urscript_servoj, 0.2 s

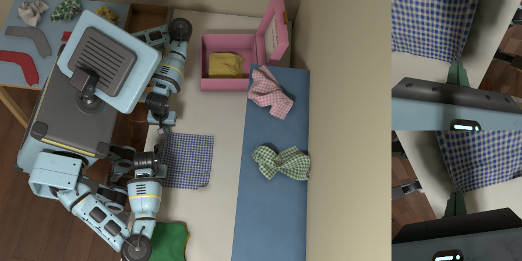R joints 107 38 -90 139 70 -90 11, 338 -111 833, 11 7 -99, 99 0 11, 2. L joints 118 36 -103 139 70 -80 14, 338 108 824, 12 -7 -99, -99 1 -12, 2. Torso joints 366. Base. Camera 578 -639 2399, -7 43 -90, 99 13 -1
servoj([1.8641, 0.6634, -1.5710, 2.4307, 1.2229, -1.5643, 0.1877]) # right
rq_move(251) # right
servoj([2.0628, 0.6262, -1.8023, 2.4234, 1.2294, -1.3930, 0.2528]) # left
rq_move(251) # left
set_torso([0.366])
set_base([0.000, 0.000, 0.0000])

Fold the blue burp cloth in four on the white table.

servoj([1.8691, 0.6644, -1.5663, 2.4263, 1.2339, -1.5665, 0.1811]) # right
rq_move(255) # right
servoj([2.0677, 0.6260, -1.7981, 2.4190, 1.2398, -1.3957, 0.2474]) # left
rq_move(255) # left
